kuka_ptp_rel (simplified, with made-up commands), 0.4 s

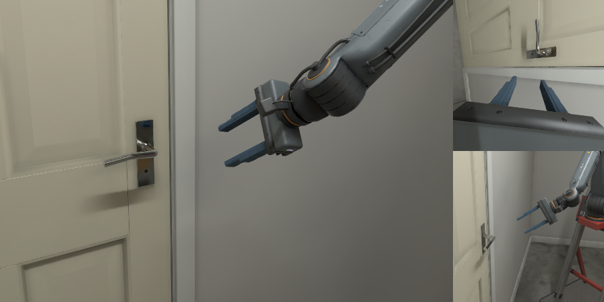R joints -16 12 125 -92 41 52, 669 -4 1053, 70 -47 -54, 28 -51 81, 64. Torso joints 600. Camera 520 936 1330, 16 -94 -29, -99 -17 2

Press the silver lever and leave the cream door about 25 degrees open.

PTP_REL {A1 -1.39, A2 9.24, A3 -1.42, A4 -24.32, A5 9.44, A6 13.98}
